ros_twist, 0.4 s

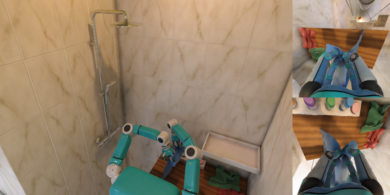R 487 -64 277, 1 -33 -94, -70 -67 23, 6, tips 0 -6 124, 12 0 124, 0 13 122, -14 0 122. L 310 -60 279, 0 -33 -94, -70 67 -24, 6, tips 0 8 124, 11 0 124, 0 -12 122, -13 0 123. Base. Camera -615 -357 1357, 77 42 -49, 47 -88 0

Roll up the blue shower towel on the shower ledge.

right_twist: {linear: {x: 0.000, y: 0.000, z: 0.000}, angular: {x: 0.00, y: 0.00, z: 0.00}}
right_gripper: {position: 0.001}
right_thumb: {thumb_x: 0.000, thumb_y: 0.000, thumb_z: 0.000}
right_index: {index_x: 0.000, index_y: 0.000, index_z: 0.000}
right_middle: {middle_x: 0.000, middle_y: 0.000, middle_z: 0.000}
right_ring: {ring_x: 0.000, ring_y: 0.000, ring_z: 0.000}
left_twist: {linear: {x: 0.000, y: 0.000, z: 0.000}, angular: {x: 0.00, y: 0.00, z: 0.00}}
left_gripper: {position: 0.000}
left_thumb: {thumb_x: 0.000, thumb_y: 0.000, thumb_z: 0.000}
left_index: {index_x: 0.000, index_y: 0.000, index_z: 0.000}
left_middle: {middle_x: 0.000, middle_y: 0.000, middle_z: 0.000}
left_ring: {ring_x: 0.000, ring_y: 0.000, ring_z: 0.000}
cmd_vel: {linear: {x: 0.000, y: 0.000}, angular: {z: 0.000}}
